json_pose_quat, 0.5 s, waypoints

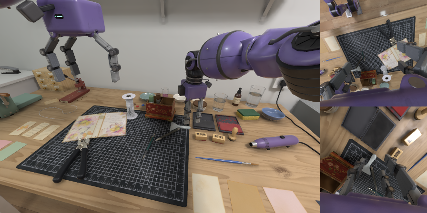R 771 -5 82, 0 0 -100, -91 -41 -1, 53. L 533 267 318, 0 0 -100, 0 100 0, 128. Camera 240 19 435, 84 18 -51, 21 -98 0
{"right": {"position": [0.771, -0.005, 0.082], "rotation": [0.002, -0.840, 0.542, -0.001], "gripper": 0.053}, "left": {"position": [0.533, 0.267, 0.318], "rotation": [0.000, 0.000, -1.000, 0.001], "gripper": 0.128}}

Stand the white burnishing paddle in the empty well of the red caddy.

{"right": {"position": [0.771, -0.005, 0.022], "rotation": [-0.001, -0.843, 0.538, 0.002], "gripper": 0.041}, "left": {"position": [0.533, 0.267, 0.317]}}
